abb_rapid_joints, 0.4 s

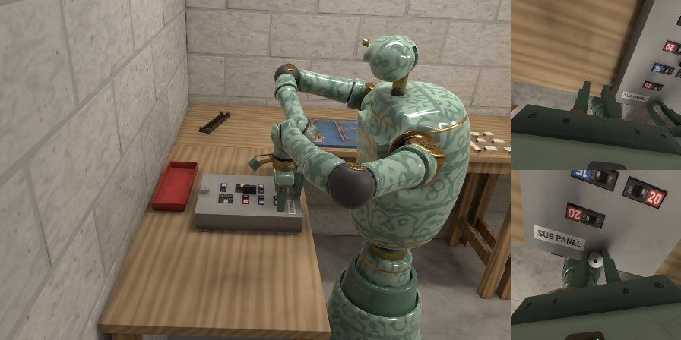R joints 110 13 -109 118 -112 83 -130, 348 -9 938, 1 1 -100, 50 -87 0, 25. L joints 111 49 -98 122 131 -105 106, 409 192 1012, 0 0 -100, 0 -100 0, 22. Torso joints 307. Base. Camera 506 1212 1661, -2 -88 -47, -100 0 4
T_ROB_R: MoveAbsJ [110.3,12.7,-108.6,118.1,-111.6,83.1,-130.4], vmax, fine, tool0;
T_ROB_R: g_MoveTo 24.5;
T_ROB_L: MoveAbsJ [111.0,48.9,-97.9,122.3,130.7,-105.1,105.7], vmax, fine, tool0;
T_ROB_L: g_MoveTo 21.7;
Set_torso [306.6];
Set_base [0.0,0.0,0.0];

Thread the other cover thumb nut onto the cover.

T_ROB_R: MoveAbsJ [110.6,13.5,-109.1,117.2,-110.8,83.2,-132.4], vmax, fine, tool0;
T_ROB_R: g_MoveTo 35.5;
T_ROB_L: MoveAbsJ [111.0,48.9,-97.9,122.3,130.8,-105.2,105.7], vmax, fine, tool0;
